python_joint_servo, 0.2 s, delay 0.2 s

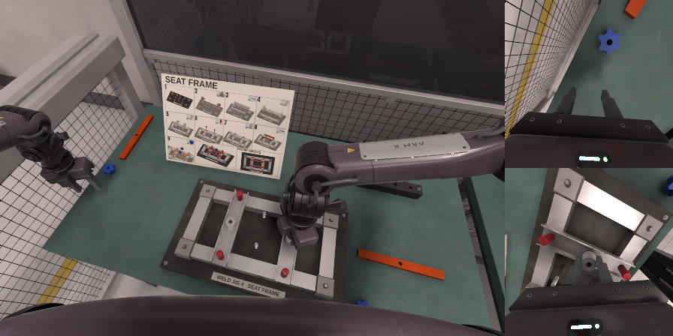R joints 82 30 -111 115 -70 -17 65, 344 -90 90, 0 0 -100, -95 -31 0, 27. L joints 79 59 -115 56 -57 13 -74, 486 538 45, 1 0 -100, 22 -97 0, 47. Torso joints 885. Base. Head 3 56. Camera 128 6 714, 56 2 -83, 4 -100 0
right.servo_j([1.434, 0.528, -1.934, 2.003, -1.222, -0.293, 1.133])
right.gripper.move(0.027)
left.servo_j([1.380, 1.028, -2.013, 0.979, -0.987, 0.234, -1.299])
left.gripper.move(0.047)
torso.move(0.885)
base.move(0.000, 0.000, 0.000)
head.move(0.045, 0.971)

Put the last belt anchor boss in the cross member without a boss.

right.servo_j([1.414, 0.523, -1.946, 1.981, -1.202, -0.310, 1.113])
right.gripper.move(0.000)
